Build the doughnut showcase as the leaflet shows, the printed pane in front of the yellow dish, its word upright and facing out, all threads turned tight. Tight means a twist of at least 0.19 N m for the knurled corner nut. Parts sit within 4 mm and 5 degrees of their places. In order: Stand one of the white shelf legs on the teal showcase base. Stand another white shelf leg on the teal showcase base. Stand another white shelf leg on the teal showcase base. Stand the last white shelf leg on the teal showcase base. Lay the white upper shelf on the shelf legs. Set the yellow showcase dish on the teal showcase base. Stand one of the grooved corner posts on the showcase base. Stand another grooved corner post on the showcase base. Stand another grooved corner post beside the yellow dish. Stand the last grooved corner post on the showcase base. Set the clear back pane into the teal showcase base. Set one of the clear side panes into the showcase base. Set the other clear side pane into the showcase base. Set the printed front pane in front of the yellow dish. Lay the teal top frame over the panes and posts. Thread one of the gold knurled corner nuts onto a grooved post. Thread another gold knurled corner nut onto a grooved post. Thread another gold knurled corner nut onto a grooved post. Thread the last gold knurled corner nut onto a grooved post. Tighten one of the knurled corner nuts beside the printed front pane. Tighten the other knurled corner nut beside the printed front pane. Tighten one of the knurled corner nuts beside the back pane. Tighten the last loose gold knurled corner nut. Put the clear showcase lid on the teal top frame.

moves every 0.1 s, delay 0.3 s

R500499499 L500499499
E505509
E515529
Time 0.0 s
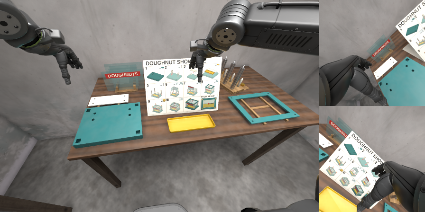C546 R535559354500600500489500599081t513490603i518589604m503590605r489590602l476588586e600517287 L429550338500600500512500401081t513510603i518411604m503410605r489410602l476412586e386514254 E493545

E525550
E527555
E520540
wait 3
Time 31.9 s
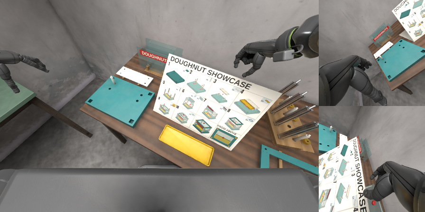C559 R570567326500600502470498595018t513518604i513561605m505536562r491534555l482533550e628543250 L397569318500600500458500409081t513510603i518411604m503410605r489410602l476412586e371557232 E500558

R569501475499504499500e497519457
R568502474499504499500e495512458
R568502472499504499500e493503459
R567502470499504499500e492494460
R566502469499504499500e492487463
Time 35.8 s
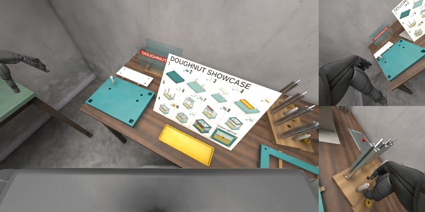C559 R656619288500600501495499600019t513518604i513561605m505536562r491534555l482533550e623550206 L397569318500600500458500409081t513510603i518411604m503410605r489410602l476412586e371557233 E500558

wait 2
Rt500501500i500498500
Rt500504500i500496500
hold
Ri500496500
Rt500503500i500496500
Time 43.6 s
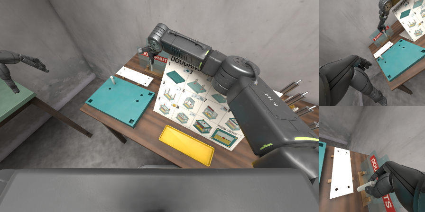C559 R489605385499600500469499595004t513526604i513548605m506538554r492535548l482535544e554562313 L398569317500600500458500409081t513510603i518411604m503410605r489410602l476412586e371557232 E500558

hold
hold
B498498503
B490491513
B478481527
B468471541
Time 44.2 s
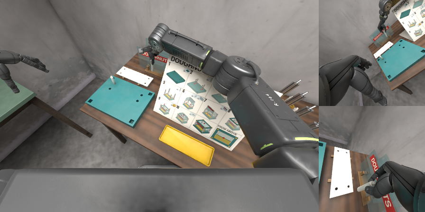C559 R490605385499600500469499595004t513526604i513548605m506538554r492535548l482535544e555562313 L398569317500600500458500409081t513510603i518411604m503410605r489410602l476412586e371557232 E500558

B461464550
B457460555
B457461554
B463465548
B471473537
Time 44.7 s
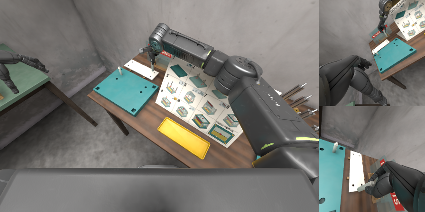C559 R490604384499600501469499595004t513526604i513548605m506538554r492535548l482535544e556562314 L398569317500600500458500409081t513510603i518411604m503410605r489410602l476412586e370557236 E500558

B482484523
hold
hold
hold
hold
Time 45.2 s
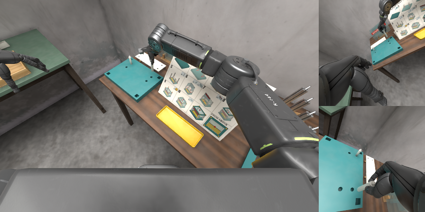C558 R489604386499600501469499595004t513526604i513548605m506538554r492535548l482535544e553562314 L397568318500600500458500409081t513510603i518411604m503410605r489410602l476412586e370557234 E500558

hold
hold
hold
hold
hold
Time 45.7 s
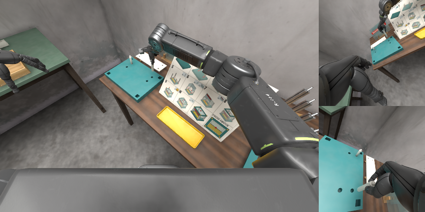C559 R490604385499600501469499595004t513526604i513548605m506538554r492535548l482535544e555562313 L398569317500600500458500409081t513510603i518411604m503410605r489410602l476412586e371557232 E500558

R501499499
hold
hold
hold
R498510500
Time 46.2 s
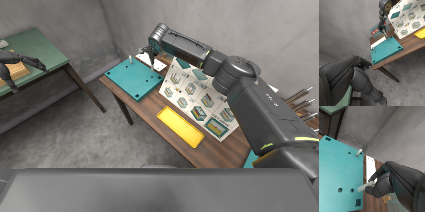C559 R490605385499600500469499595004t513526604i513548605m506538554r492535548l482535544e555562312 L398569317500600500458500409081t513510603i518411604m503410605r489410602l476412586e372557232 E500558

R496520501501500499500
R495527501
R497525500
R499517499
hold
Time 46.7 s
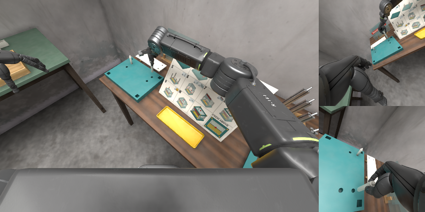C559 R489608385500600501469499595004t513526604i513548605m506538554r492535548l482535544e554563312 L398569317500600500458500409081t513510603i518411604m503410605r489410602l476412586e371557232 E500558

hold
hold
hold
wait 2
R500499499
hold
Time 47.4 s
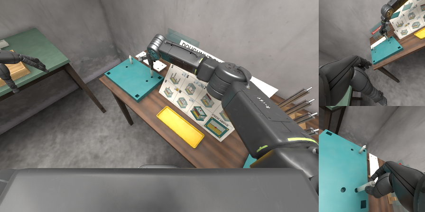C559 R488614386500600501469499595004t513526604i513548605m506538554r492535548l482535544e552566312 L398569317500600500458500409081t513510603i518411604m503410605r489410602l476412586e372557232 E500558

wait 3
R501501499
R501503499
R501506499
R501506498
R501506498
R501506499
R501505499
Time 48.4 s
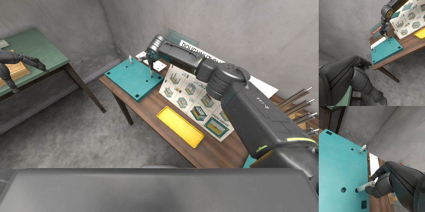C559 R488615386500600501469499595004t513526604i513548605m506538554r492535548l482535544e551567311 L398569317500600500458500409081t513510603i518411604m503410605r489410602l476412586e371557232 E500558

R501505499
R501504499
R501504499
R501504499
R501504498
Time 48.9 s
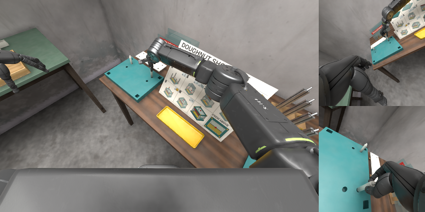C559 R488618386500600501469499595004t513526604i513548605m506538554r492535548l482535544e550568311 L398569317500600500458500409081t513510603i518411604m503410605r489410602l476412586e371557232 E500558

R501505498
R501505498
R501505499
R501506499
R501506499
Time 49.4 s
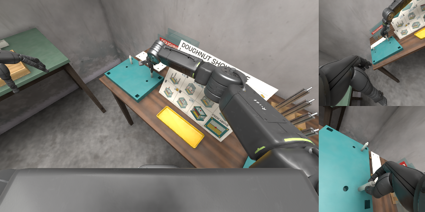C559 R488620386500600501469499595004t513526604i513548605m506538554r492535548l482535544e550569311 L398569317500600500458500409081t513510603i518411604m503410605r489410602l476412586e371557232 E500558

R501506499
R501506499
R501506499
hold
hold
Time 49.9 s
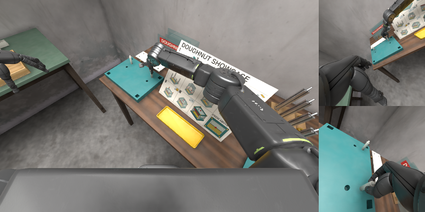C559 R488623386500600501469499595004t513526604i513548605m506538554r492535548l482535544e549571310 L398569317500600500458500409081t513510603i518411604m503410605r489410602l476412586e371557232 E500558

R501499499
hold
hold
hold
hold
